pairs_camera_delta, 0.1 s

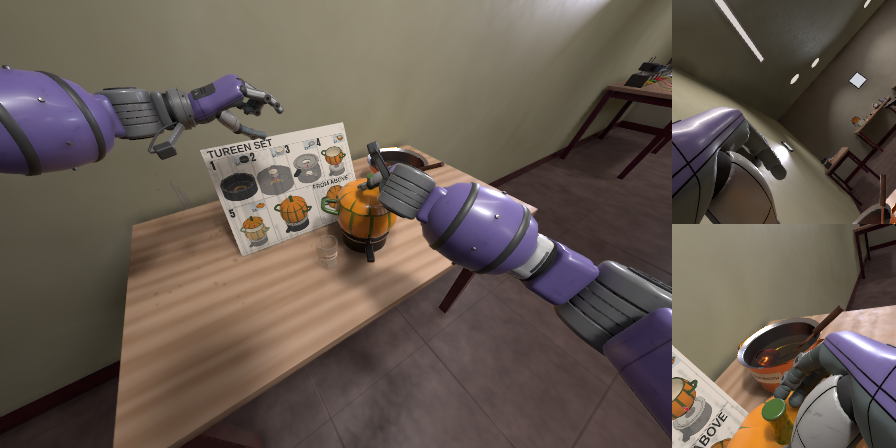R 88 -105 567, -50 2 87, 78 -44 46, 46, tips 15 17 124, 23 76 125, 6 80 126, -10 41 66. L -142 -215 471, 61 11 79, -64 65 41, 32, tips 15 -14 124, 15 -79 126, 6 -44 74, -10 -41 66. Base. Head 5 43. Camera 507, 0 -74 -68

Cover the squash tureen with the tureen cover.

R: position x=+7 y=-2 z=-12 rotation rx=+0.0 ry=-0.1 rz=+0.1 grip=+17 thumb thumb_x=+0 thumb_y=-8 thumb_z=+0 index index_x=+0 index_y=+8 index_z=+0 middle middle_x=+0 middle_y=+10 middle_z=+0 ring ring_x=+0 ring_y=+0 ring_z=+0 | L: position x=+0 y=+0 z=+0 grip=-1 index index_x=+0 index_y=+0 index_z=+0 middle middle_x=+0 middle_y=+0 middle_z=+0 ring ring_x=+0 ring_y=+0 ring_z=-1 | base forward=+0 left=+0 turn_left=+0.0
